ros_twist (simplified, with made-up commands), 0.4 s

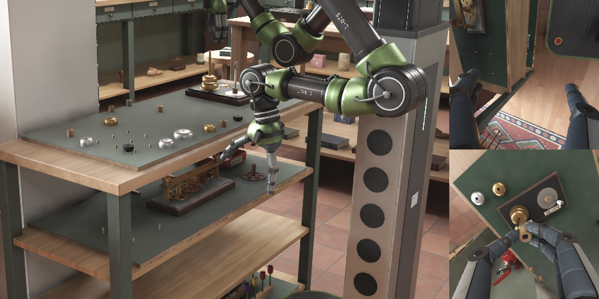R 638 -308 211, -2 0 -100, -88 47 1, 9, tips 0 -14 145, 12 12 146, -12 12 147. L 176 216 -8, 39 -2 -92, -92 5 -39, 126, tips 0 75 145, 12 -74 147, -12 -74 147. Base. Camera -638 1573 565, 52 -80 -31, -83 -55 3

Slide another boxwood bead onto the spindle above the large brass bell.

right_twist: {linear: {x: 0.026, y: 0.001, z: -0.018}, angular: {x: 0.00, y: 0.00, z: 0.00}}
right_gripper: {position: 0.000}
right_thumb: {thumb_x: 0.000, thumb_y: 0.000, thumb_z: 0.000}
right_index: {index_x: 0.000, index_y: 0.000, index_z: 0.000}
right_middle: {middle_x: 0.000, middle_y: 0.000, middle_z: 0.000}
left_twist: {linear: {x: 0.000, y: 0.000, z: 0.000}, angular: {x: 0.00, y: 0.00, z: 0.00}}
left_gripper: {position: 0.126}
left_thumb: {thumb_x: 0.000, thumb_y: 0.000, thumb_z: 0.000}
left_index: {index_x: 0.000, index_y: 0.000, index_z: 0.000}
left_middle: {middle_x: 0.000, middle_y: 0.000, middle_z: 0.000}
cmd_vel: {linear: {x: 0.000, y: 0.000}, angular: {z: 0.000}}
